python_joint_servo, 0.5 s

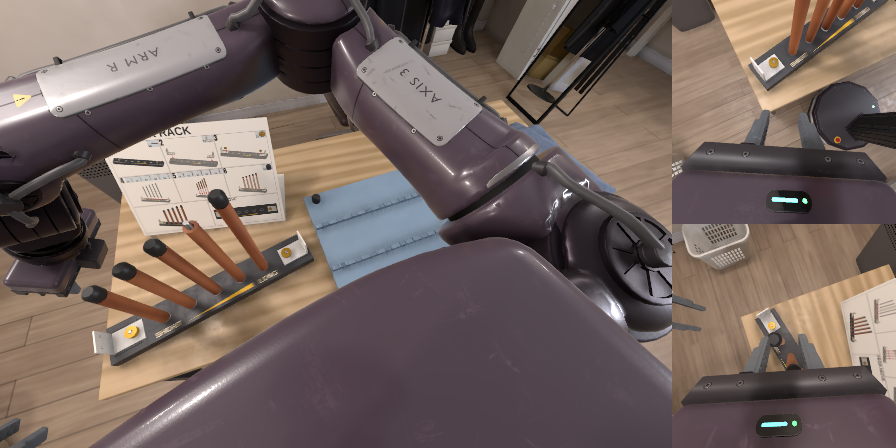R joints 106 -6 -96 86 -58 -1 125, 446 237 301, 25 43 -87, 87 -50 0, 41. L joints 101 126 -108 125 -66 11 45, 300 416 190, 35 -36 -87, -71 -71 1, 41. Torso joints 719. Base. Head -33 60. Camera 109 -31 693, 42 -27 -87, -54 -84 0
right.servo_j([1.844, -0.112, -1.684, 1.494, -1.015, -0.012, 2.190])
right.gripper.move(0.041)
left.servo_j([1.766, 2.197, -1.881, 2.176, -1.147, 0.198, 0.781])
left.gripper.move(0.041)
torso.move(0.719)
base.move(0.000, 0.000, 0.000)
head.move(-0.575, 1.048)

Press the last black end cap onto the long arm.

right.servo_j([1.879, 0.225, -1.699, 1.626, -1.008, 0.078, 2.035])
left.servo_j([1.766, 2.197, -1.884, 2.174, -1.145, 0.197, 0.779])
head.move(-0.574, 1.048)
